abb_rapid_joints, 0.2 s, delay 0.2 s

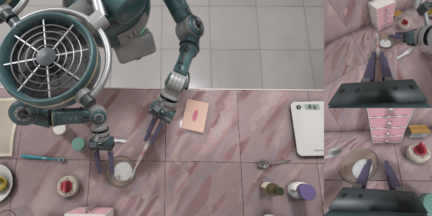R joints 39 74 -73 123 4 -83 -63, 363 -398 49, 61 -55 -57, -73 -68 -12, 38. L joints 63 -4 -62 72 63 -53 169, 405 -201 145, 24 -77 -59, -96 -29 0, 13. Torso joints 570. Camera 513 -226 1012, -18 15 -97, 70 72 -2
T_ROB_R: MoveAbsJ [38.8,73.7,-73.5,123.5,4.0,-83.3,-62.8], vmax, fine, tool0;
T_ROB_R: g_MoveTo 38.3;
T_ROB_L: MoveAbsJ [62.8,-3.8,-62.3,72.2,62.6,-53.2,169.0], vmax, fine, tool0;
T_ROB_L: g_MoveTo 12.5;
Set_torso [570.3];

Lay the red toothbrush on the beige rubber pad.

T_ROB_R: MoveAbsJ [42.5,73.2,-70.9,128.4,8.5,-89.4,-66.6], vmax, fine, tool0;
T_ROB_L: MoveAbsJ [50.1,18.0,-57.8,89.4,65.2,-42.5,164.4], vmax, fine, tool0;
T_ROB_L: g_MoveTo 8.1;
